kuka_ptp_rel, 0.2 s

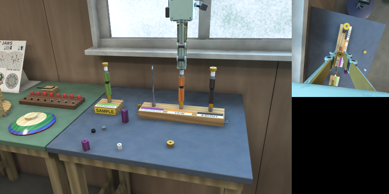R joints 18 30 110 0 40 158, 699 -219 239, 0 0 -100, -6 100 0, 25. Torso joints 156. Base. Camera 562 721 515, 27 -87 -41, -96 -28 -5

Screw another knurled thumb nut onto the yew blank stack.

PTP_REL {A1 -0.12, A2 0.11, A3 -0.19, A4 -0.31, A5 0.32, A6 4.31}
GRIP(39.6)
